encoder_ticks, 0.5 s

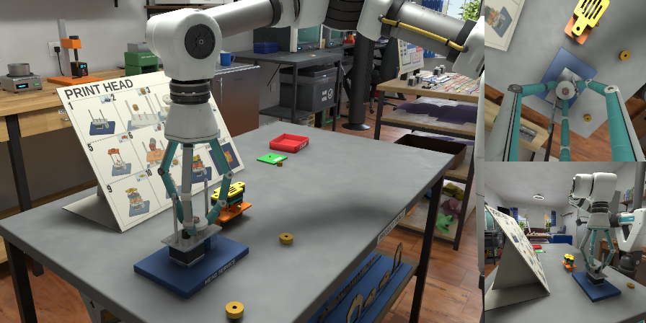R joints 116 -7 -105 77 -66 78 68, 446 224 78, 0 0 -100, -98 -19 0, 35, tips 0 -24 199, 21 12 200, -21 12 199. Torso joints 278. Base. Camera -46 624 415, 65 -68 -34, -72 -69 0
3370,1972,848,2925,1298,2938,2820,35,0,-24,199,21,12,200,-21,12,199,278,0,0,2048

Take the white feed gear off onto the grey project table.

3402,1977,875,2913,1323,2976,2810,20,0,-18,198,13,7,197,-14,9,197,278,0,0,2048
